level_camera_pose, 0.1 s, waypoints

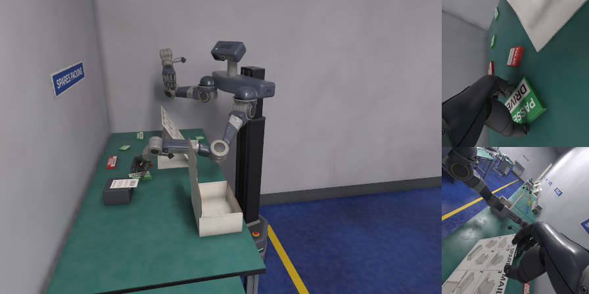R -281 330 1734, 5 98 -20, 25 -21 -94, 44, tips 15 18 124, 21 76 125, 4 77 125, -13 77 121, -28 79 109. L -413 712 1360, -37 91 -16, 40 0 -92, 73, tips 16 -7 125, 21 -97 127, 3 -92 125, -13 -93 121, -27 -92 108. Base. Camera 1552, 0 38 93, 100 -1 0
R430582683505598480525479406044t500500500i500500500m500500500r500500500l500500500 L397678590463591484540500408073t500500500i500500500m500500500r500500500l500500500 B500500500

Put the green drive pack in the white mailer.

R430583683504598481526480406044i500501500 L397666590463591484540500408056t501480498i500510501m501510499r500502500l499499500
